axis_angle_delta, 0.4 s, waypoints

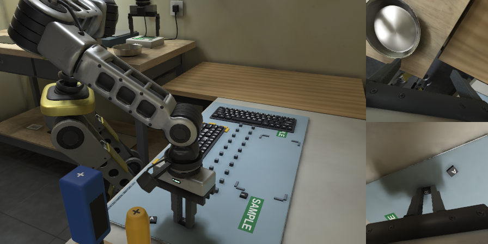R 144 -631 20, 0 0 -100, -62 79 0, 18. L 279 316 236, 0 0 -100, 87 -50 0, 110. Base. Camera -3 -1070 452, 29 86 -43, 95 -32 0

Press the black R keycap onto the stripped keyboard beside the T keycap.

right position: 0.0 0.0 -0.1; gripper: 1.5
base: 0.0 0.0 0.0
